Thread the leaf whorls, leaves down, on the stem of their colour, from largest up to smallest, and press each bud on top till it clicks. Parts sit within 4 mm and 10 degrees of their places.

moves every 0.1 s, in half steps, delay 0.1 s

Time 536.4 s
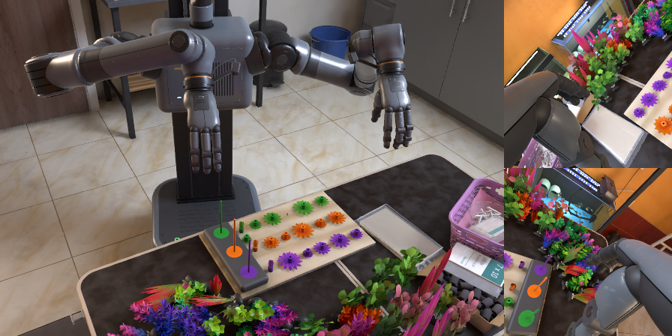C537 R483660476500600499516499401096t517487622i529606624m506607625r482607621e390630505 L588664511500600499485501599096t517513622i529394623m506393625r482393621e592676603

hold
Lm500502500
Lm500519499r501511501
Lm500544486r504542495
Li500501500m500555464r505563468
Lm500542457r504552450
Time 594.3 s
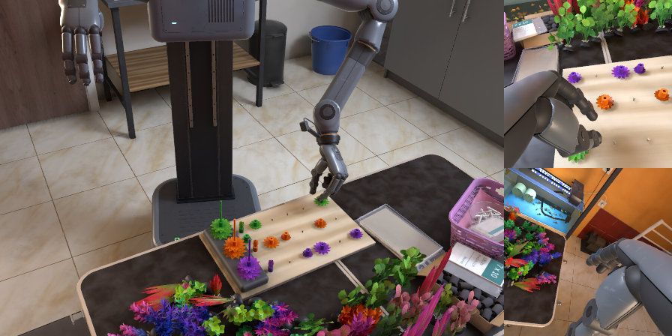C537 R429604469500600499516499401096t517487622i529606623m506607625r482607621e352572544 L554718513459589478432486572005t517469624i525438625m506457575r487460567e594617599

L520512532e497496527
hold
L501502502
hold
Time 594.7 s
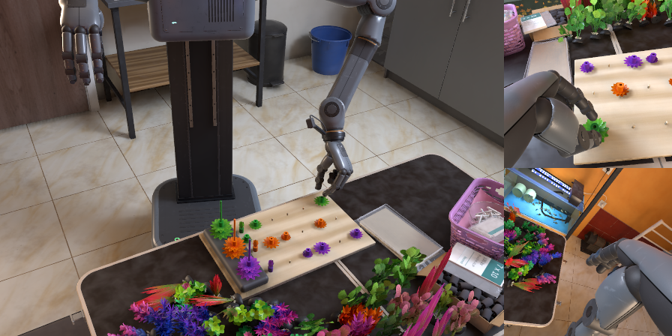C537 R429604469500600499516499401096t517487622i529606623m506607625r482607621e352572544 L558720519459588478432486572005t517469624i525438625m506457575r487460567e594615605

hold
L503512494e494518506
L506524490e488534507
L505526493
L503520496t500496500i500505500
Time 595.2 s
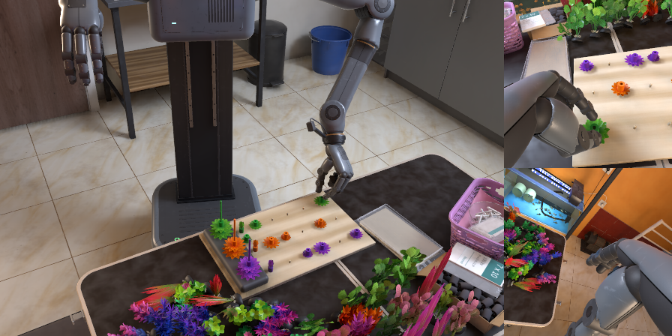C537 R429604469500600499516499401096t517487622i529606623m506607625r482607621e352572544 L558722518459588478432486572005t517469624i525438625m506457575r487460567e592619606

L500512500t500494500i499507500
L498506501t500494499i499507499
Lt500497499i500503499
Lt501493497i500507497m500500499r500500499
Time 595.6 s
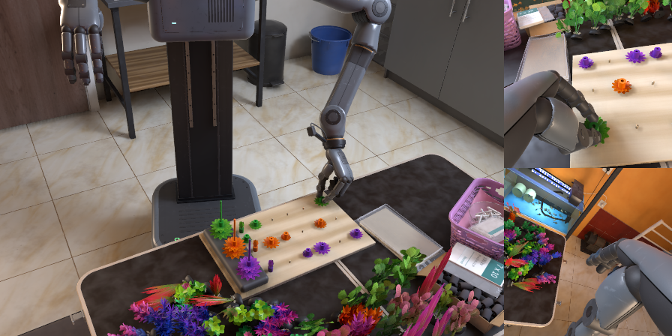C537 R429604469500600499516499401096t517487622i529606623m506607625r482607621e352572544 L559725518459588478432486572001t517467625i524442626m506457575r487460567e591621606

Lt501490497i499510496m500500497r500500497
Li499509497
L501500502m500500497r500500497
L501488502m500500497r500500497
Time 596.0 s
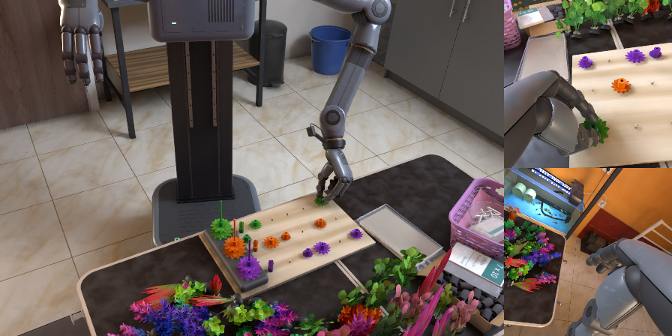C537 R429604469500600499516499401096t517487622i529606623m506607625r482607621e352572544 L559725517459588478432486572000t516466624i524443625m506456572r487460564e591621606

L498474501
L491456496t503491498m500500497r500500497
L481444490
L454442475m500500497r500500497
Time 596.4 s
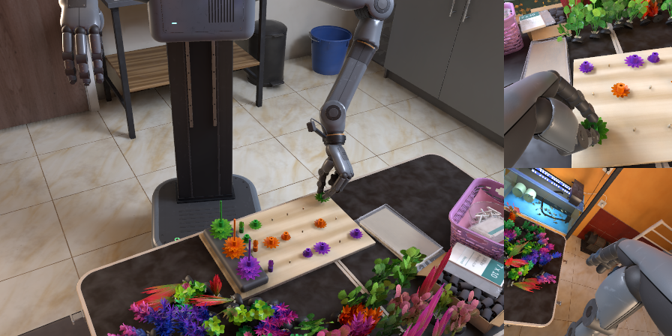C537 R429604469500600499516499401096t517487622i529606623m506607625r482607621e352572544 L558720517459588478432486572000t515465624i524442625m506456569r487460561e593617606

R500500500 L429446462
L414452456m500500497r500499498e498522460
L411456455e494534455
L410460453e487544452
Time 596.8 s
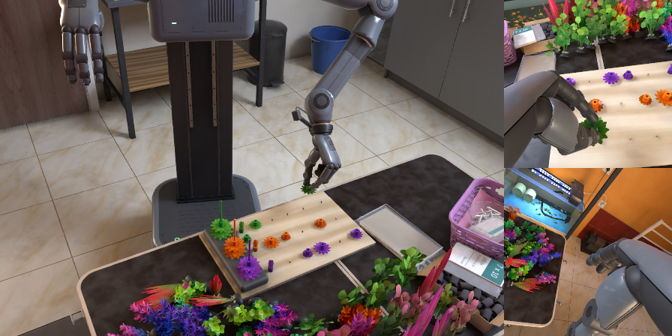C537 R429604469500600499516499401096t517487622i529606623m506607625r482607621e352572544 L545708511459588478432486572000t516465624i524442625m506456566r487459558e594617600

L410460453m500499499r500499499e481552449
L410462453e475556446
L410464453e467556440
L408464453e459556434
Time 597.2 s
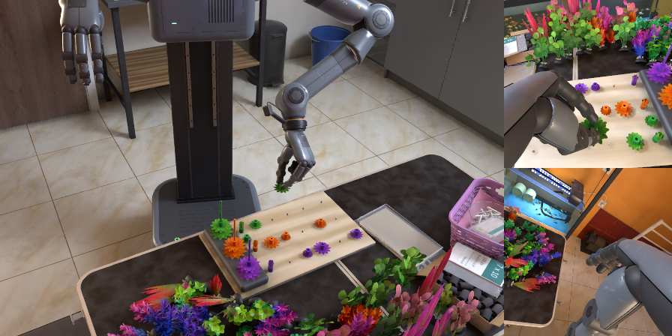C537 R429604469500600499516499401096t517487622i529606623m506607625r482607621e352572544 L525700501459588478432486572000t516465624i524442625m506456564r487458557e590627589

L409466454e452554430
L409470454e447550429
L414474456e443540429
L431480465e452528442
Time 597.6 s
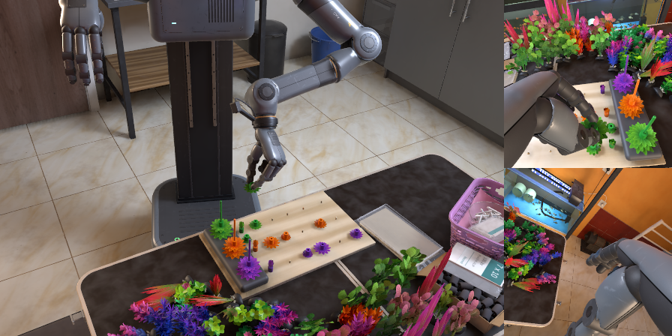C537 R429604469500600499516499401096t517487622i529606623m506607625r482607621e352572544 L506692491459588478432486572000t516465624i524442625m506455564r487458557e580639574

L452488476
L477494487
hold
hold
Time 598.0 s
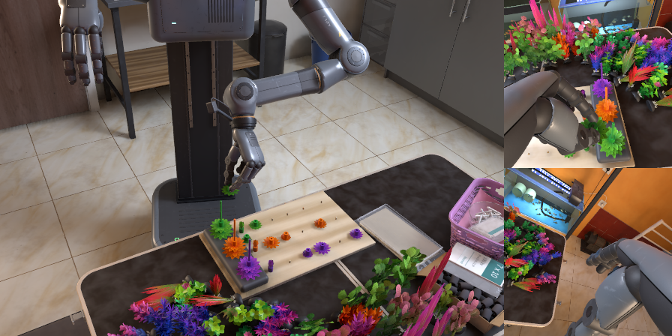C537 R429604469500600499516499401096t517487622i529606623m506607625r482607621e352572544 L494689485459589478432486572000t516465624i524442625m506455564r487458557e571643565

hold
L486500483t504491497r500499500
L473502467
L473504467
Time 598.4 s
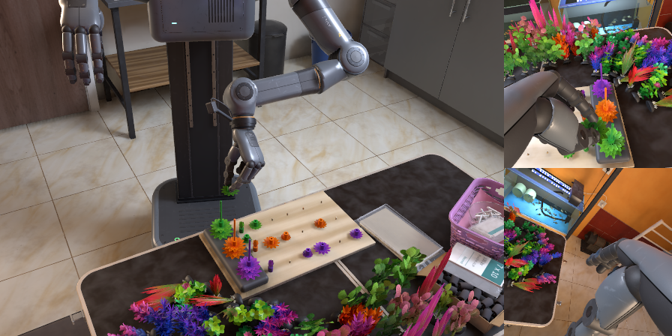C537 R429604469500600499516499401096t517487622i529606623m506607625r482607621e352572544 L493689484459588478432486572000t516465624i524442625m506455564r486458557e570644564

L481506478
L492508490
L499510498
L500510500
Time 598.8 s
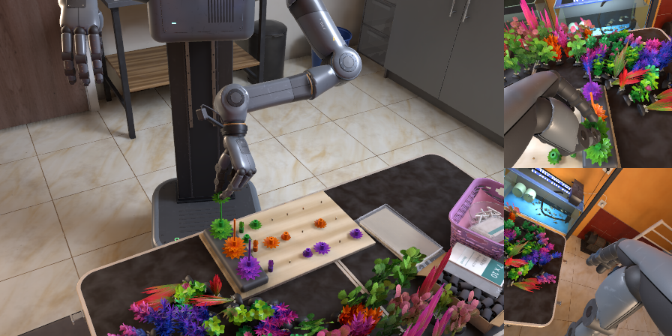C537 R429604469500600499516499401096t517487622i529606623m506607625r482607621e352572544 L489691479459588478432486572000t517466624i524442625m506455564r486457557e566645560

L500512500
hold
hold
hold
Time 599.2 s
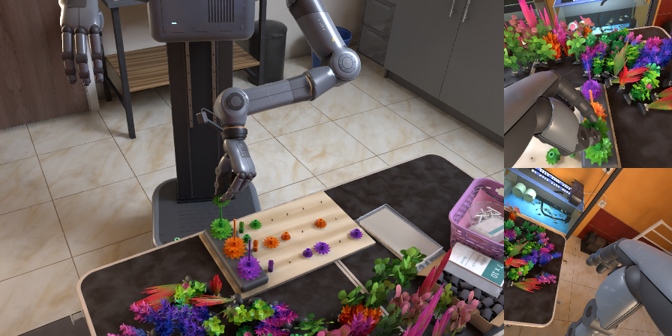C537 R429604469500600499516499401096t517487622i529606623m506607625r482607621e352572544 L489693479459588478432486572000t517466624i524442625m506455564r486457557e565646560

L501516502e500498500
L501536502e496502502
L500552500e492510507
L500560500e489514509
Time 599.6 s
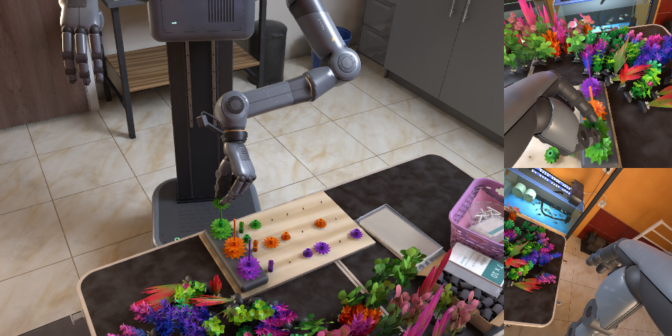C537 R429604469500600499516499401096t517487622i529606623m506607625r482607621e352572544 L489697479459588478432486572000t517466624i524442625m506455564r486457557e565646560

L500554500e489512506
L500538500t501493498i499507497
L501520502t501498499i500503499
L501508502t500501500i500499500
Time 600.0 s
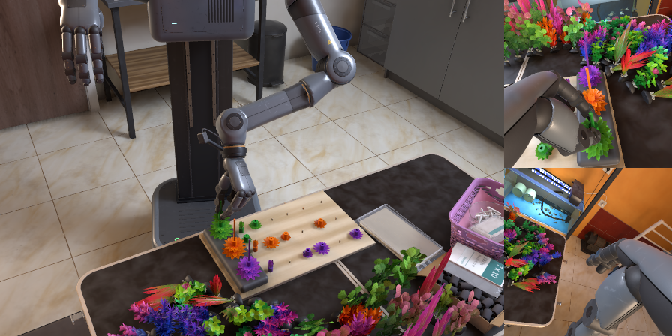C537 R429604469500600499516499401096t517487622i529606623m506607625r482607621e352572544 L489708479459588478432486572000t517466624i524442625m506455564r486457557e563649562

Lt500501500i500498500
L500500500t500501500i500498500
Lt500502500i500498500
Lt500503500i500497500
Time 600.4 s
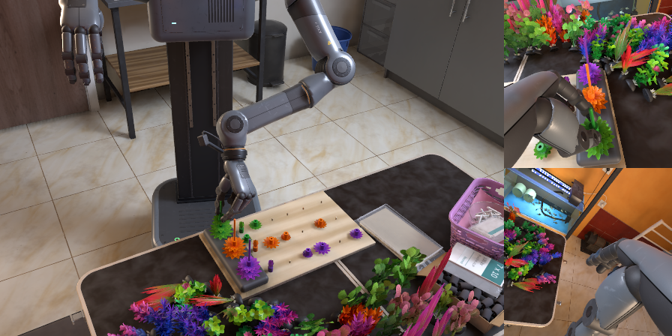C537 R429604469500600499516499401096t517487622i529606623m506607625r482607621e352572544 L489709479459588478432486572003t517468624i525440625m506455564r486457557e562649562

Lt500502500i500497500m500500502r500501501
Lt501500500i500499500m500501506r500501505
L516496509t500499500m500501507r500503507
L538492520m500501507r500502507
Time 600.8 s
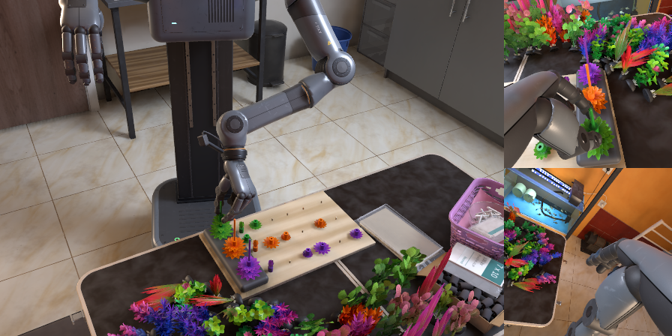C537 R429604469500600499516499401096t517487622i529606623m506607625r482607621e352572544 L489709479459588478432486572007t517470624i525437625m506456566r487458558e562649562

L569500517m500500505r500501505e551476534
L594514505e555468534
L604534490m500499502e549470530
L600546479r500500501e534476520
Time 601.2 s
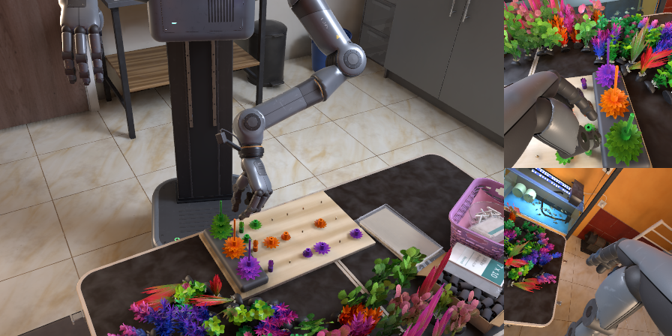C537 R429604469500600499516499401096t517487622i529606623m506607625r482607621e352572544 L503709481459588478432486572005t517469624i525438625m506457574r487460566e572645568

L577544478m500500501
L551538485
L526524493
L508508498
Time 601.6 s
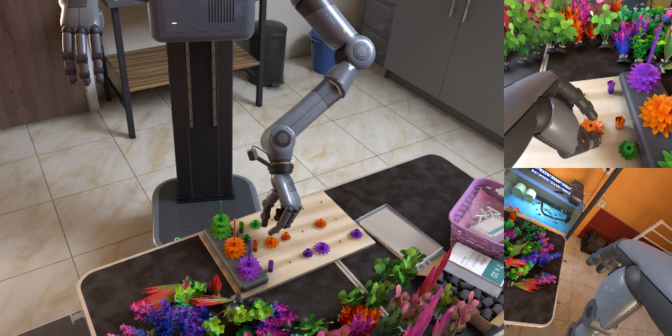C537 R429604469500600499516499401096t517487622i529606623m506607625r482607621e352572544 L520718477459588478432486572006t517469624i525438625m506456575r487460567e576641571

hold
hold
L503514494
L506526490
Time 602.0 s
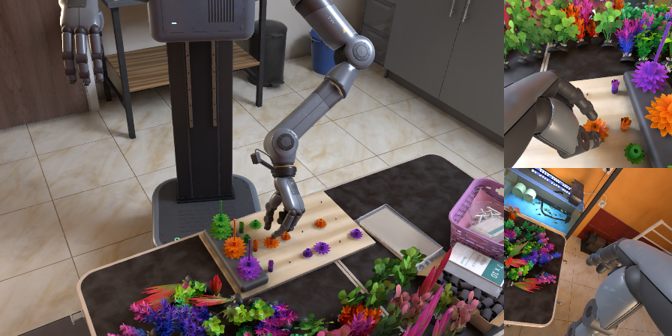C537 R429604469500600499516499401096t517487622i529606623m506607625r482607621e352572544 L521720477459588478432486572005t517469624i525438625m506456575r487460567e576642571

L502526492
L501520497t500497500i500504500
L500512500t500495500i499507500
Lt500495500
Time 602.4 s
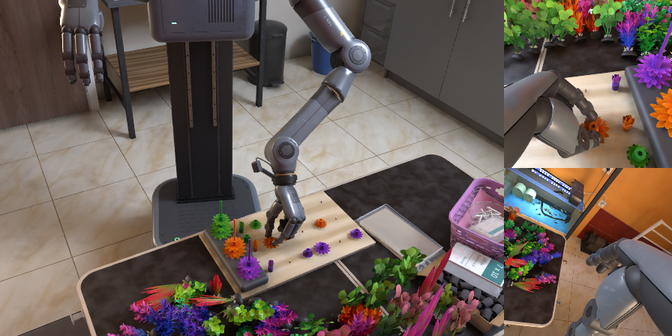C537 R429604469500600499516499401096t517487622i529606623m506607625r482607621e352572544 L522725475459588478432486572003t517468624i525440625m506456575r487460567e574644571

Lt500499499
Lt501495498i500506497m500500499r500500499
Lt501491497i499509496m500500497r500500497
hold
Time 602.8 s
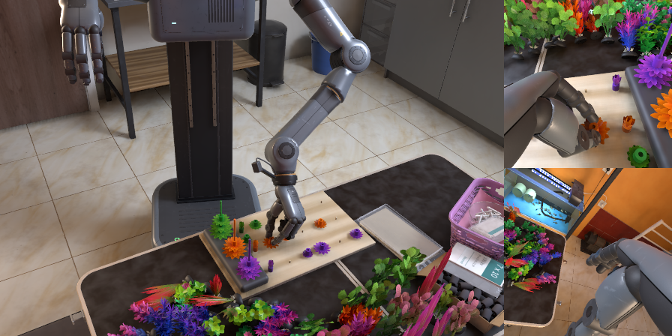C537 R429604469500600499516499401096t517487622i529606623m506607625r482607621e352572544 L522725475459588477432486572001t516467624i524443625m506456574r487460566e574644571

L499500503m500500497r500500497
L501488502m500500497r500500497
L500474500t502493498i499506498m500500497r500500497e514484497
L499458498t502495499i499504499m500500497r500500497e519478494
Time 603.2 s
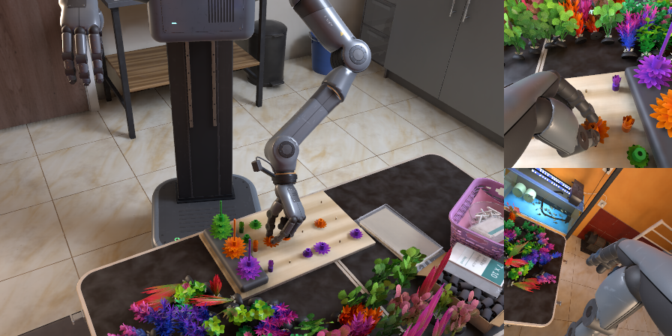C537 R429604469500600499516499401096t517487622i529606623m506607625r482607621e352572544 L522723476459588478432486572000t516466623i524443625m506456570r487460562e574644571

L495446498t502496499m500500497r500499498e519476497
L484432495e516478491
L471420489m500499500r500499501e511478483
L462416485e504482475
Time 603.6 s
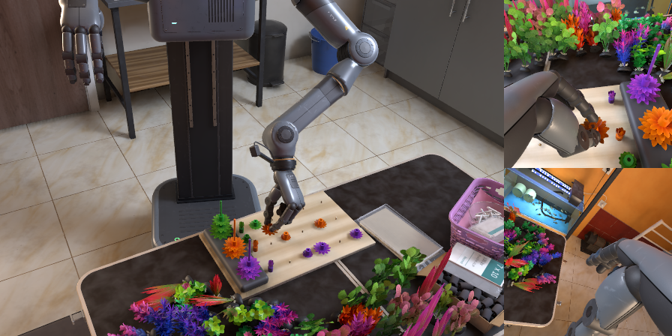C537 R429604469500600499516499401096t517487622i529606623m506607625r482607621e352572544 L519711475459588477432486572001t516467623i524443625m506456567r487459560e578639570

L456420483e497486470
L451426481e490492465
L451434481e484496463
L457456485e483500468
